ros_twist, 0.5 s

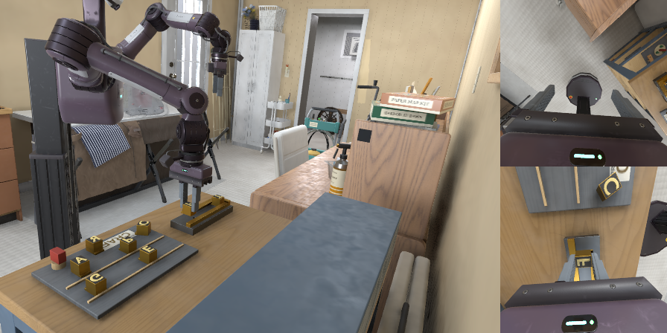R 363 -512 67, 0 0 -100, -73 69 0, 29. L 510 47 330, 0 0 -100, 0 -100 0, 110. Base. Camera 288 -1376 456, 25 92 -29, 97 -24 9

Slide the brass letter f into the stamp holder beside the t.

right_twist: {linear: {x: 0.019, y: 0.013, z: -0.038}, angular: {x: 0.00, y: 0.00, z: 0.00}}
right_gripper: {position: 0.018}
left_twist: {linear: {x: 0.000, y: 0.000, z: 0.000}, angular: {x: 0.00, y: 0.00, z: 0.00}}
left_gripper: {position: 0.110}
cmd_vel: {linear: {x: 0.000, y: 0.000}, angular: {z: 0.000}}
